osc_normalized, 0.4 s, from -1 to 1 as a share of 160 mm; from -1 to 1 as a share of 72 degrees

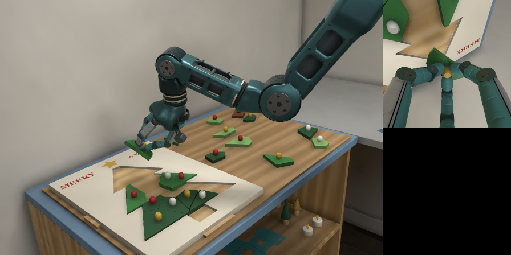R 536 296 134, 53 40 -75, 49 58 65, 10, tips 0 -14 152, 12 7 152, -11 7 152. Base. Camera -279 785 566, 72 -58 -39, -64 -76 -6

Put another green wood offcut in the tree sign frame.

[-0.246, 0.181, -0.175, -0.297, 0.085, 0.449, 1.00, 0.000, 0.000, 0.000, 0.000, 0.000, 0.000, 0.000, 0.000, 0.000, 0.000, 0.000, 0.000]
